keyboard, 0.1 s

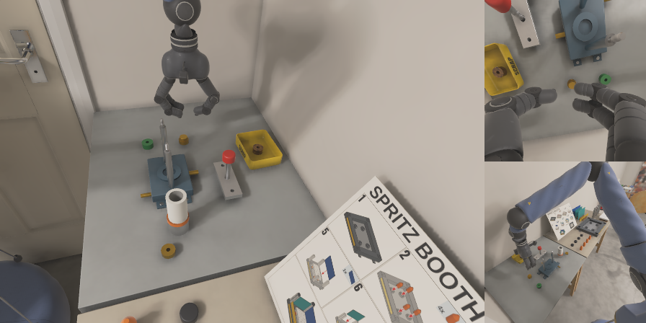R -106 453 664, 1 100 0, -100 1 -2, 26, tips 0 -25 159, 15 23 160, -15 23 160. Base. Camera 578, 6 68 73, 100 -8 0

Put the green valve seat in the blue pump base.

> a13 f3 q4
